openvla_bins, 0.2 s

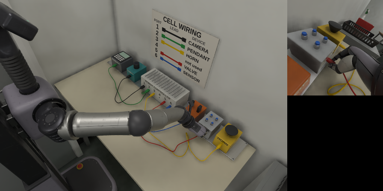R 291 188 997, 29 41 87, 73 49 -48, 1, tips 13 31 103, 13 50 106, 6 38 53, -8 36 47. Base. Camera 905, -1 -69 -72

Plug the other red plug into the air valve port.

127 130 127 128 128 128 0 126 118 134 126 139 136 128 128 128 128 128 128 128 128 128
